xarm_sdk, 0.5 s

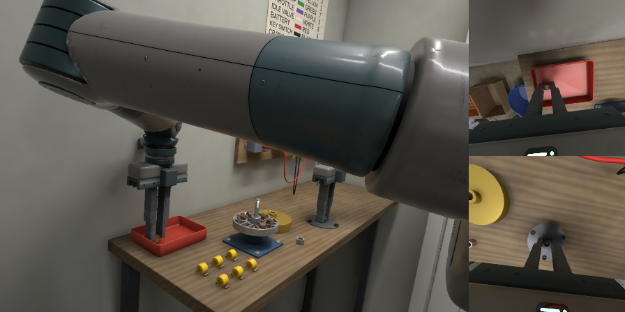R 466 -374 16, 0 0 -100, -3 -100 0, 24. L 670 102 30, 0 0 -100, -3 -100 0, 18. Base. Camera 125 545 349, 60 -78 -18, -78 -62 9
right.set_servo_cartesian([466.1, -373.9, 15.7, -180.0, -0.2, -1.7])
right.set_gripper_position(157)
left.set_servo_cartesian([669.5, 102.0, 30.0, -179.8, 0.0, -1.7])
left.set_gripper_position(119)
base.move(0.0, 0.0, 0.0)

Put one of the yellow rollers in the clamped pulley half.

right.set_servo_cartesian([466.0, -373.8, 15.6, -180.0, -0.1, -1.6])
right.set_gripper_position(0)
left.set_servo_cartesian([661.3, 97.6, 59.2, -179.7, 0.0, -1.7])
left.set_gripper_position(218)
base.move(0.2, 0.1, 0.0)
